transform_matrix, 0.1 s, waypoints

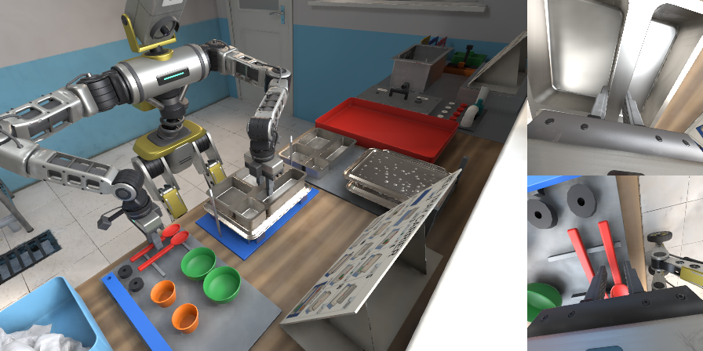R 365 -320 831, 0 0 -100, -100 -4 0, 30. L 498 2 885, -1 0 -100, 100 2 -1, 24. Base. Camera 981 -453 1448, -58 54 -61, 72 69 -7
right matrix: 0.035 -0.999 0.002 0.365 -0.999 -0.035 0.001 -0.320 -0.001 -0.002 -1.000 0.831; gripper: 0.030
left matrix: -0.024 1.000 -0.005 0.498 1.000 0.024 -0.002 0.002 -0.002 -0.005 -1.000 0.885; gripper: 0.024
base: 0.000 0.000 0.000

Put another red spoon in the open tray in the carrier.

right matrix: 0.039 -0.999 0.001 0.365 -0.999 -0.039 0.001 -0.320 -0.001 -0.001 -1.000 0.832; gripper: 0.000
left matrix: -0.023 1.000 0.005 0.498 1.000 0.023 0.002 0.002 0.002 0.005 -1.000 0.886; gripper: 0.000
